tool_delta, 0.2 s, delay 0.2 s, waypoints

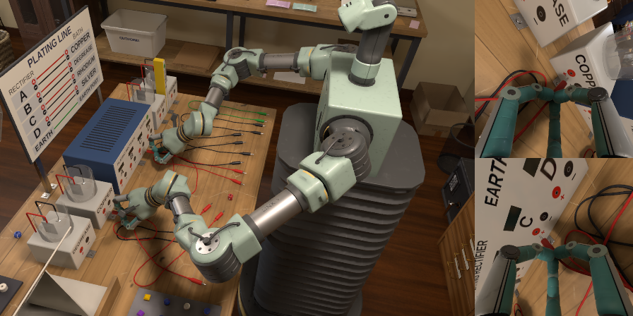R -237 943 994, -69 71 15, 69 71 -14, 2, tips 0 -8 129, 9 4 132, -9 3 132. L -295 944 721, -70 70 14, -69 -71 14, 2, tips 0 7 130, 9 -3 132, -9 -3 132. Base. Camera 1829, 4 69 72, 100 -6 0

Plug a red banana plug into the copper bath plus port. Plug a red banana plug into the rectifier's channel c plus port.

R500498503500500500498t500503499i491497494m509496493 L502502502500500499498t500498498i491503493m509504494 B500500500
